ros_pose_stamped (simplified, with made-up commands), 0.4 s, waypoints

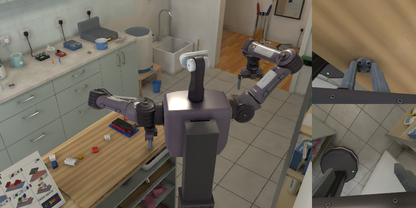R 422 -381 335, 0 0 -100, 0 -100 0, 110. L 304 210 29, -1 0 -100, 99 -12 -1, 25. Base. Camera -1078 221 1270, 82 -3 -56, -5 -100 -2
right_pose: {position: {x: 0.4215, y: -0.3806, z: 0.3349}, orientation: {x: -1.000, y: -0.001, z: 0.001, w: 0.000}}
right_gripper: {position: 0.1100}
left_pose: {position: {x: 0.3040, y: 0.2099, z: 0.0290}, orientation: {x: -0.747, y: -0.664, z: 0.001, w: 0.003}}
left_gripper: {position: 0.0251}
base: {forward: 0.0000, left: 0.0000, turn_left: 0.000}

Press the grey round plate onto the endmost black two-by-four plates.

right_pose: {position: {x: 0.4216, y: -0.3805, z: 0.3349}, orientation: {x: -1.000, y: -0.001, z: 0.001, w: 0.000}}
left_pose: {position: {x: 0.3093, y: 0.2142, z: 0.0375}, orientation: {x: -0.751, y: -0.661, z: 0.001, w: 0.004}}
left_gripper: {position: 0.0003}
base: {forward: -0.0001, left: -0.0001, turn_left: 0.000}
